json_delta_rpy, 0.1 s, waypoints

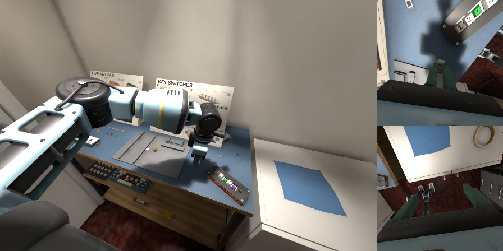R 415 -378 200, 0 0 -100, 0 -100 0, 110. L 513 101 60, -2 14 -99, -99 -11 0, 14. Base. Camera 193 27 473, 76 25 -60, 32 -95 0

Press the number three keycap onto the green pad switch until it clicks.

{"right": {"position": {"x": 0.0, "y": 0.1, "z": -0.2}}, "left": {"position": {"x": -5.3, "y": -26.3, "z": -0.3}, "rotation": {"roll": 0.0, "pitch": -0.1, "yaw": -8.6}, "grip": 0.10}, "base": {"forward": -0.5, "left": 0.4, "turn_left": 0.0}}
